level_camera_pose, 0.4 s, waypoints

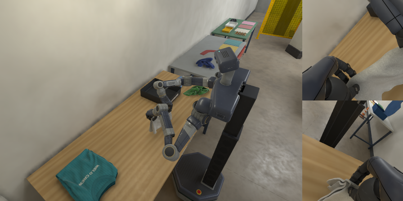R 139 987 1052, 0 100 0, 65 1 -76, 2, tips 12 40 122, 17 58 125, 3 57 123, -10 43 56, -22 41 51. L 10 989 941, 1 100 -1, 64 -1 -77, 3, tips 18 -42 122, 24 -61 126, 1 -57 124, -10 -43 56, -22 -42 51. Base. Camera 1987, 0 64 77, 100 0 0
R535747513500600500565501424002t500500500i500500500m500500500r500500500l500500500 L503747485501600499564499423003t500500500i500500500m500500500r500500500l500500500 B500500500

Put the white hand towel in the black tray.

R536739511500600500539500408001t508531483i503480491m501485492l501500500 L498739495501600499539499408000t502469483i497521491m504515492
